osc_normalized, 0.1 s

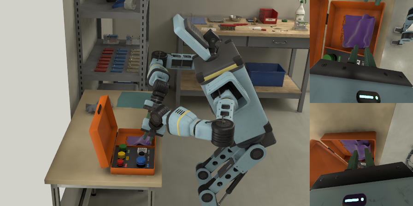R 434 184 73, 26 46 -85, -95 -2 -30, 20. L 435 326 72, 27 -44 -85, -95 0 -30, 20. Base. Camera 379 2057 1052, 1 -91 -41, -100 -3 3

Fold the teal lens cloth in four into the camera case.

[0.020, -0.007, 0.028, -0.016, 0.070, -0.006, 0.64, 0.024, 0.006, 0.025, 0.018, 0.071, 0.008, 0.64, 0.000, 0.000, 0.000]
